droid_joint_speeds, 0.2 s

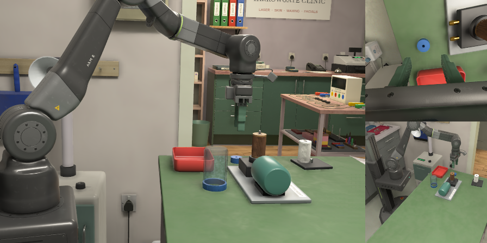R joints -14 42 64 0 74 -150, 645 77 116, 0 0 -100, -27 -96 0, 52. Torso joints 412. Camera 136 -1023 352, 29 94 -19, 96 -28 3

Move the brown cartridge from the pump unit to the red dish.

[0.28, -0.14, -0.13, 0.00, 0.26, 0.02, 0.53, 0.000]
